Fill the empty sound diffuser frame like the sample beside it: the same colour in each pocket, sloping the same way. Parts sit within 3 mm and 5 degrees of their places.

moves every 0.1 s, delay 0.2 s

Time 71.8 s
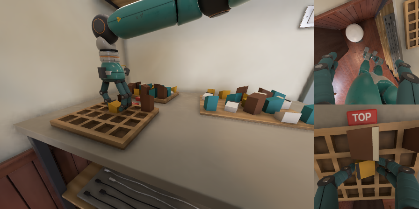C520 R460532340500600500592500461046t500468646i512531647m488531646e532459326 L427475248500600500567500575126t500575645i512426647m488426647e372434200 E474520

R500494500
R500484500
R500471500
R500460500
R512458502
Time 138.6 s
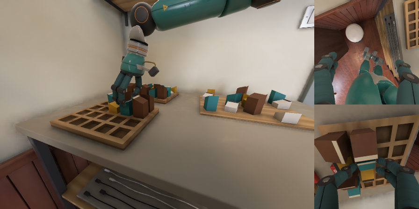C520 R472526335473596499460488409044t500469645i512530647m488529646e561454328 L427475248500600500567500575126t500575645i512426647m488426647e372434199 E474520

R500486500
R504475500500499500500
R510467499501497500500
R524468498502492499500
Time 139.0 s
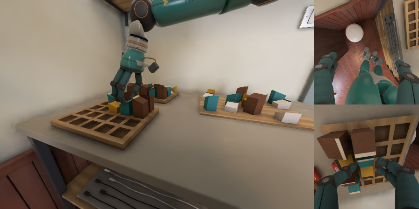C520 R472522335473596499460488409045t500468645i512531647m488530647e561453327 L427475248500600500567500575126t500575645i512426647m488426647e372434199 E474520

R543477497504486497500
R556486497505482497500
R560492496505480497500
R560496495504479496500
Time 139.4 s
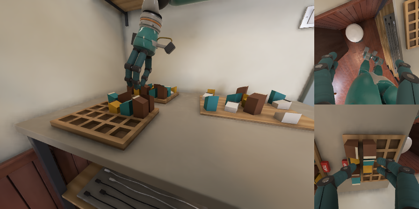C520 R486510335475597500474493404045t500468645i512531647m488531647e572447325 L427476248500600500567500575126t500575645i512426647m488426647e372434199 E474520

R560498496504478495500
R560498496505477496500
R560499496505476496500
R560499496504475495500
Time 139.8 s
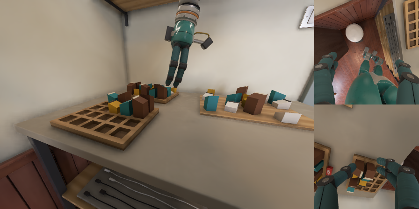C520 R512508333480598500505501400046t500468645i512531647m488531647e593445315 L427476248500600500567500575126t500575645i512426647m488426647e372434199 E474520

R560499496504475495500
R560499496503475496500
R560499496503475495500
R560499496503475495500e527498458
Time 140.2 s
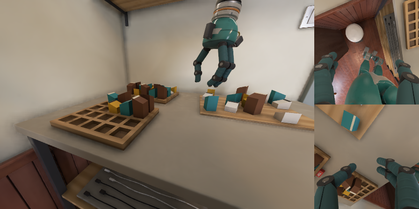C520 R538508331486599500540506409046t500468645i512531647m488531647e611444300 L427476248500600500567500575126t500575645i512426647m488426647e372434199 E474520

R560498496503476496500
R560498496502476496500
R561500496501476495500
R560501496501477495500
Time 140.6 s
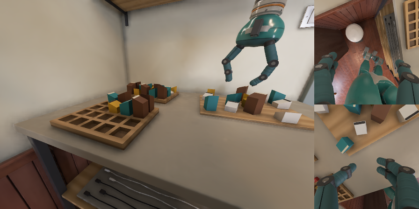C520 R564507330491600500570506429046t500468645i512531647m488531647e623442282 L427475248500600500567500575126t500575645i512426647m488426647e372434199 E474520

R560503496501479496500
R556506496501481496500e507502470
R548511497501483497500e505504478
R534513498500488498500
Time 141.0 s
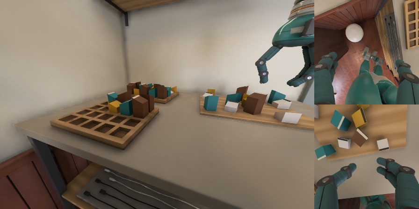C520 R589508328497600500589503454046t500468645i512531647m488531647e628441265 L427475248500600500567500575126t500575645i512426647m488426647e372434199 E474520

R520514499500493498500
R509512499500496499500
R502506500
hold
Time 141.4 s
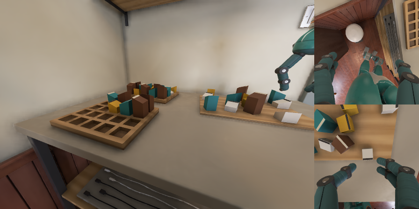C520 R602513327499600500595500469046t500468645i512531647m488531647e630442259 L427475248500600500566500575126t500575645i512426647m488426647e372434200 E474520

hold
hold
R500513501500500499500
R500527501
R500533500499500499500
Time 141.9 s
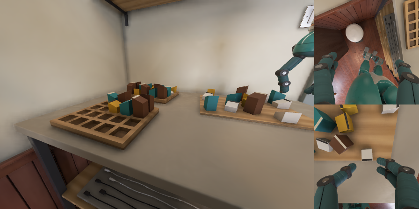C520 R602514327499600500595501470046t500468645i512531647m488531647e630442259 L427475248500600500566500575126t500575645i512426647m488426647e372434200 E474520

R499531500e499503511
R500526500
R500520500
R500514500
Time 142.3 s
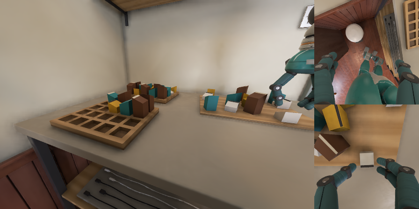C520 R602527327501600499595499470046t500468645i512531647m488531647e629442263 L427475248500600500567500575126t500575645i512426647m488426647e372434200 E474520

R500510500
hold
hold
R500500500
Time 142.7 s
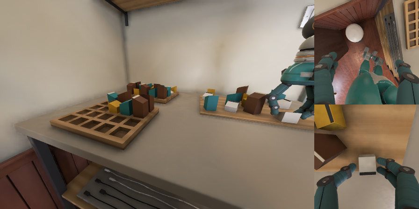C520 R602533327501600499595499469046t500468645i512531647m488531647e628442266 L427475248500600500567500575126t500575645i512426647m488426647e372434200 E474520

hold
Rt500504500i500495500m500496500
Rt500505500i500494500m500495500
Rt500505500m500495500
Rt500505500i500494500m500495500
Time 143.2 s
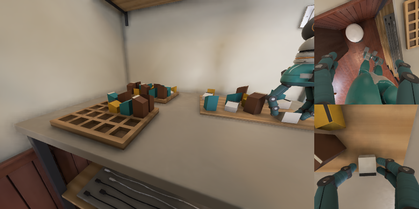C520 R602534327501600499595499469042t500470645i512529647m488529647e628442266 L427475248500600500567500575126t500575645i512426647m488426647e372434200 E474520

Rt500502500i500494500m500495500
Ri500498500m500499500
Rt500506498i500496498m500497499
Rt500510497i500494497m500495498
R500498500t500511497i500493497m500493498
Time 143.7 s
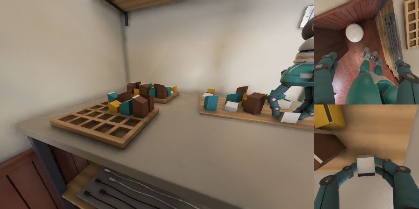C520 R602534327501600499595499470035t500472646i512524647m488525647e628442266 L427475248500600500567500575126t500575645i512426647m488426647e372434200 E474520

R500489500i500492498m500493498
R500478500
R500465500e503501486
R497457500e503501486
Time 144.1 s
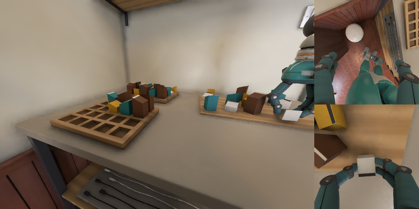C520 R602531327501600499595499470034t500474645i512524646m488525646e628442265 L427475248500600500567500575126t500575645i512426647m488426647e372434200 E474520

R480458499500495500500e501500496
R460465497500490500500e498499509
R445477496500486500500e496501521
R438489496499484500500e493501532
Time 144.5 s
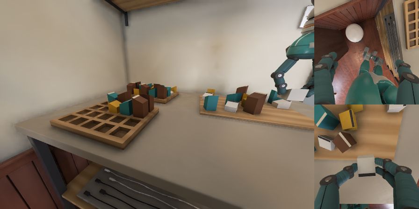C520 R597514327501600500597499474034t500474645i512524646m488525646e629442261 L427475248500600500566500575126t500575645i512426647m488426647e372434200 E474520

R435496496499483500500e488500541
R435499496499482501500e484500545
R435500495500481501500
R434500495500481501500
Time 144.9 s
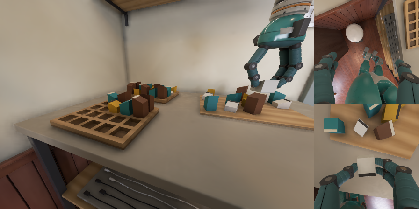C520 R571509325502600500600498498034t500474645i512524646m488525646e626442273 L427475248500600500567500575126t500575645i512426647m488426647e372434200 E474520

R434500495500481501500
R435500496500480501500
R436500496500480501500e455500548
R435500495499480501500e448499545
